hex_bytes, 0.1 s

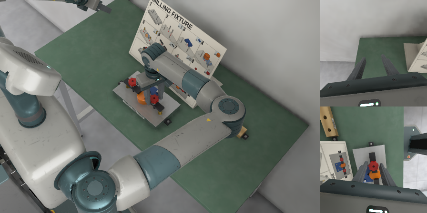R -5 1179 798, 0 100 0, -87 0 -49, 46. L -243 1121 1258, 36 77 53, 82 0 -57, 60. Camera 2124, 1 84 54, 100 -2 0

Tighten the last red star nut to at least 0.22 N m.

8068017FF8057F67FCF4B80080080080080080087A
